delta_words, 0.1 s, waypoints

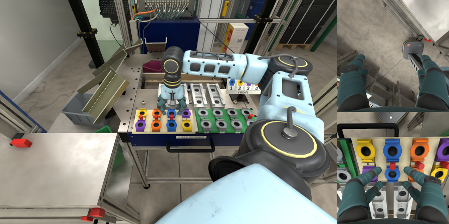R 14 442 411, 0 100 0, -100 0 0, 45, tips 19 -31 131, 19 30 131, -19 30 131, -19 -30 131. L -530 57 -184, 0 100 0, 74 0 67, 112, tips 19 66 131, 19 -66 131, -19 -66 131, -19 66 131. Base. Head -42 48. Camera 505, 0 75 67, 100 0 0

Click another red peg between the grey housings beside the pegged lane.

R down 11 tipaway 0 close 15t500512500i500489500m500488500r500512500 L right 0 B500500500 E504498
